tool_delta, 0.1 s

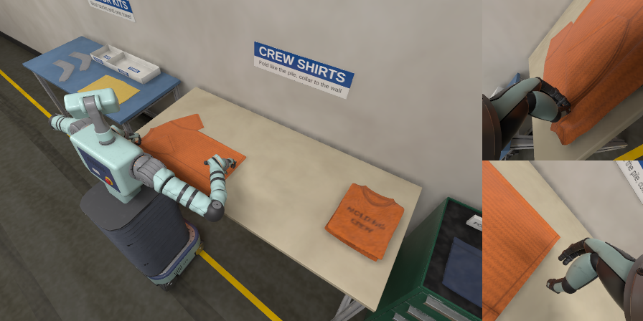R -105 1228 949, 2 100 4, 59 -4 81, 41, tips 13 12 104, 18 66 105, 4 66 105. L -707 1292 1221, 0 100 0, -59 0 -81, 0, tips 13 -38 102, 17 -45 104, 4 -44 104. Base. Camera 1317, -2 77 64, 100 3 0

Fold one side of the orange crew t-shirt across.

R504517500500500500501t500500500i500500500m500500500 L500516501500500500502t499508502i500498501m500496502 B500500500
